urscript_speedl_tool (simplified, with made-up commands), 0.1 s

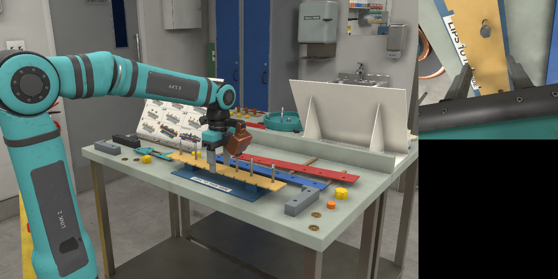R 22 425 1087, 0 100 0, 67 0 74, 57. Base. Camera 477, -1 30 96, 100 3 0

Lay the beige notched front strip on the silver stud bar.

speedl(in_tool([0.000, -0.002, 0.004, 0.00, 0.00, 0.00]), a=5)
rq_move(99)
set_base([0.000, 0.000, 0.00])
